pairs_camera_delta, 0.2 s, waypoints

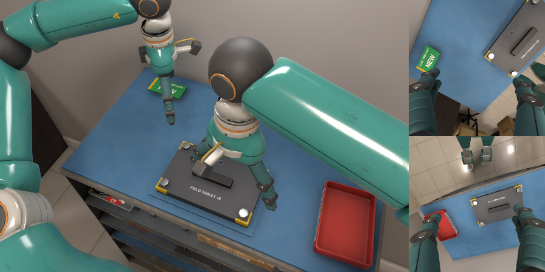R 48 71 534, 3 61 79, -78 -48 40, 126, tips 0 -75 146, 12 74 147, -12 74 147. L -83 -97 731, 4 61 79, 14 78 -61, 126, tips 0 75 145, 12 -74 147, -12 -74 147. Base. Camera 700, -4 -61 -79

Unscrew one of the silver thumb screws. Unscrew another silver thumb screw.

R: position x=+0 y=+0 z=+1 | L: position x=+0 y=-1 z=+1 rotation rx=+0.0 ry=+0.3 rz=+0.4 | base forward=+15 left=-6 turn_left=+5.8
